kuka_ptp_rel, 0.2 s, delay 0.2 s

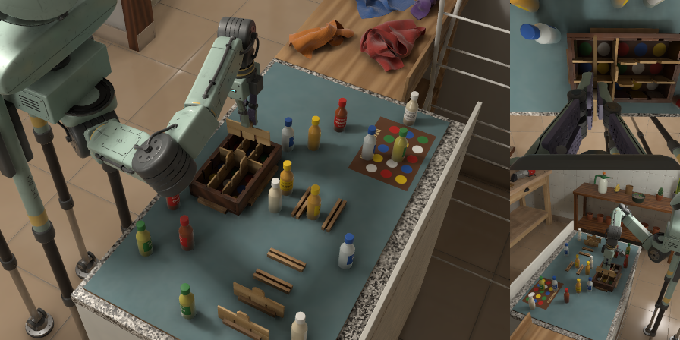R joints 28 113 -66 123 118 -97 102, 505 231 157, 8 0 -100, 0 -100 0, 3. Torso joints 614. Base. Camera 1096 -781 1273, -33 58 -74, 87 49 0

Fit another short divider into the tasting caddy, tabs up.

PTP_REL {A1 0.17, A2 -0.18, A3 -0.16, A4 0.32, A5 -0.22, A6 0.17, A7 0.04}
GRIP(0.0)
